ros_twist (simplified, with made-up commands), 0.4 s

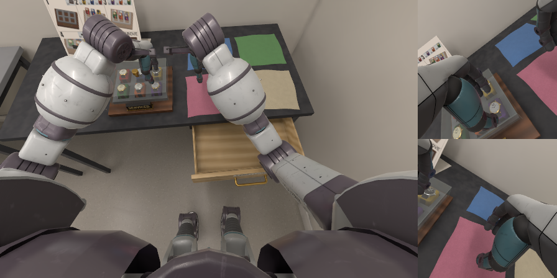R 616 35 1017, 1 1 -100, 100 0 1, 55, tips 21 20 153, 30 96 155, 5 96 154. L 609 227 1016, 1 -1 -100, -100 1 -1, 50, tips 22 -22 153, 30 -93 155, 6 -93 155. Base. Head 0 66. Camera 92 -1 1522, 41 0 -91, 0 -100 0

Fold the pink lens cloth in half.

right_twist: {linear: {x: 0.000, y: 0.000, z: 0.000}, angular: {x: 0.00, y: 0.00, z: 0.00}}
right_gripper: {position: 0.055}
right_thumb: {thumb_x: 0.000, thumb_y: 0.000, thumb_z: 0.000}
right_index: {index_x: 0.000, index_y: 0.000, index_z: 0.000}
right_middle: {middle_x: 0.000, middle_y: 0.000, middle_z: 0.000}
left_twist: {linear: {x: 0.000, y: 0.000, z: 0.000}, angular: {x: 0.00, y: 0.00, z: 0.00}}
left_gripper: {position: 0.050}
left_thumb: {thumb_x: 0.000, thumb_y: 0.000, thumb_z: 0.000}
left_index: {index_x: 0.000, index_y: 0.000, index_z: 0.000}
left_middle: {middle_x: 0.000, middle_y: 0.000, middle_z: 0.000}
cmd_vel: {linear: {x: 0.016, y: -0.127}, angular: {z: -0.026}}
head: {pan: 0.00, tilt: 0.00}
